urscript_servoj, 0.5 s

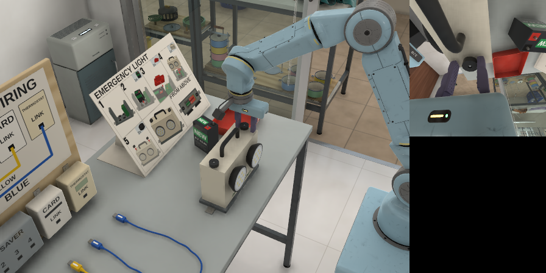R joints 13 26 20 99 -28 67 83, 553 19 163, 0 1 -100, 100 0 0, 36. Torso joints 457. Camera 115 893 928, 42 -65 -64, -86 -51 -4
servoj([0.2246, 0.4461, 0.3559, 1.7316, -0.4866, 1.1672, 1.4404])
rq_move(127)
set_torso([0.457])

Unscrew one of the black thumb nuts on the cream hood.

servoj([0.1986, 0.4137, 0.3607, 1.7802, -0.4705, 1.1430, 1.4836])
